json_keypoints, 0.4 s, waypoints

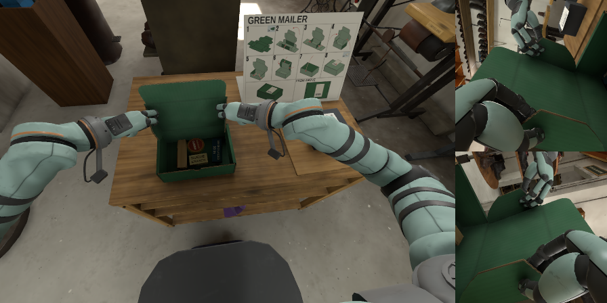R 509 -63 173, 60 21 -77, 19 90 39, 0, tips 11 36 102, 18 45 103, 4 49 104. L 503 133 174, 61 -17 -77, -24 89 -39, 0, tips 11 -35 102, 17 -44 103, 4 -49 104. Base. Head -8 46. Camera 201 -11 536, 48 -10 -87, -13 -99 4
{"right": {"points": [436.8, -87.9, 265.6, 507.0, -72.2, 169.1, 510.8, -54.2, 176.9], "thumb": [11.0, 35.7, 101.7], "index": [17.8, 45.4, 102.9], "middle": [4.0, 49.3, 104.0]}, "left": {"points": [430.2, 154.2, 267.2, 501.0, 142.1, 170.6, 505.9, 124.4, 178.4], "thumb": [11.1, -34.7, 102.2], "index": [16.8, -44.1, 102.9], "middle": [3.6, -48.7, 104.0]}, "base": [0.0, 0.0, 0.000], "head": [-0.139, 0.802]}

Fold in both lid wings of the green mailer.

{"right": {"points": [398.4, -90.1, 227.7, 482.8, -74.0, 143.3, 482.6, -54.9, 149.2], "thumb": [14.2, 45.4, 98.7], "index": [16.8, 37.4, 99.9], "middle": [4.0, 43.5, 102.0]}, "left": {"points": [392.6, 154.3, 229.0, 477.5, 142.2, 144.5, 478.3, 123.1, 150.4], "thumb": [13.5, -45.0, 98.6], "index": [16.7, -35.2, 99.0], "middle": [4.0, -43.9, 102.1]}, "base": [0.1, 0.0, 0.000], "head": [-0.136, 0.801]}
